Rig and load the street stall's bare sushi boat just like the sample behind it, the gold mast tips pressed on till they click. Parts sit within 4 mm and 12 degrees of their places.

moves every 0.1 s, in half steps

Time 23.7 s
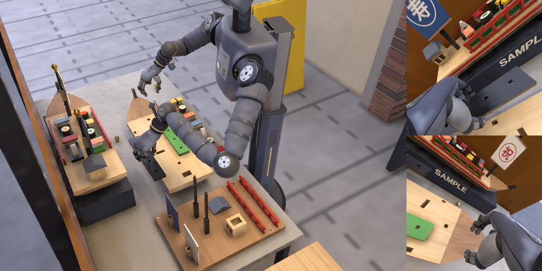C542 R436761620500600500406500466042t515519624i524576625m507576625r490540566l479539560e473748698 L440771524500600500586500551029t515484624i515425625m507455563r490458556l478458551e519741479

R456476590500508500500 L508468587500502500500e443516544
R457478588500508500500 L508490590e446522549
R459480582500506500500 L510512591500502500500
R466482567500506500500 L510528589500502500500
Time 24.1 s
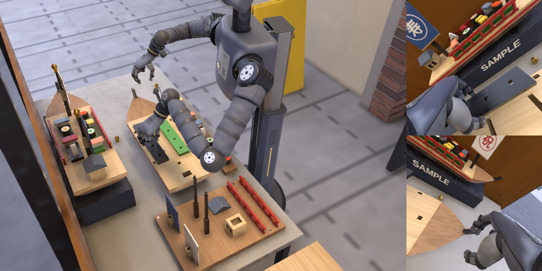C542 R427756638500600500404500471042t515519624i524576625m507575626r490540566l479539560e481733715 L442771544500600500587500550029t515484624i515425625m507455563r490458556l478458551e507746490

R476486547 L508540585501502498500
R485492529 L507540566501502498500
L505536542
L503524522
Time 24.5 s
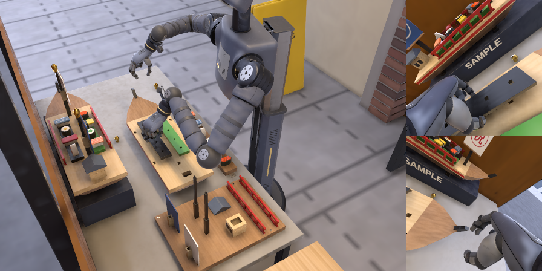C542 R424755643500600500404500472042t515519624i524576625m507575626r490540566l479539560e484726720 L443779557500600500587500549029t515484624i515425625m507455563r490458556l478458551e504752500

R501500498 L501512508
hold
hold
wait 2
L500502500499500502500
